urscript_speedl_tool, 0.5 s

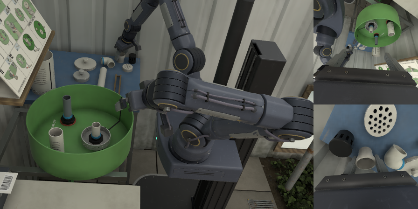R -82 938 1551, -25 95 19, -61 0 -79, 49. L 24 567 695, -26 73 63, -92 0 -39, 110. Base. Camera 1749, 8 63 77, 99 -13 0

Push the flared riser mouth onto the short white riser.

speedl(in_tool([0.023, 0.086, -0.115, -0.06, 0.00, -0.19]), a=5) # right
rq_move(171) # right
speedl(in_tool([0.000, 0.000, 0.000, 0.00, 0.00, 0.00]), a=5) # left
rq_move(0) # left
set_base([0.000, 0.000, 0.000])
